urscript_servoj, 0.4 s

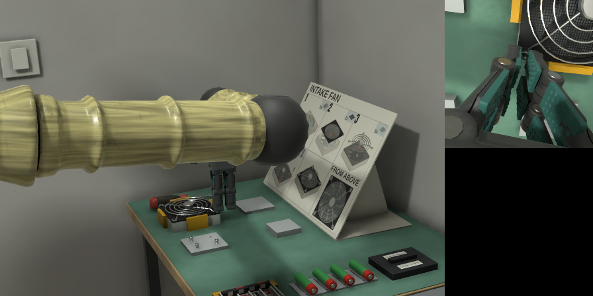R joints 82 14 86 82 -97 -82 95, 788 118 51, 0 1 -100, 44 90 1, 8. Torso joints 678. Base. Camera -109 -1119 631, 57 78 -28, 80 -60 -6
servoj([1.4231, 0.2453, 1.4998, 1.4257, -1.7001, -1.4376, 1.6504])
rq_move(237)
set_torso([0.678])
set_base([0.000, 0.000, 0.0000])

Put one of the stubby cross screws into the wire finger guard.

servoj([1.4234, 0.2427, 1.4988, 1.4219, -1.6997, -1.4370, 1.6494])
rq_move(255)
set_base([0.000, 0.000, -0.0002])
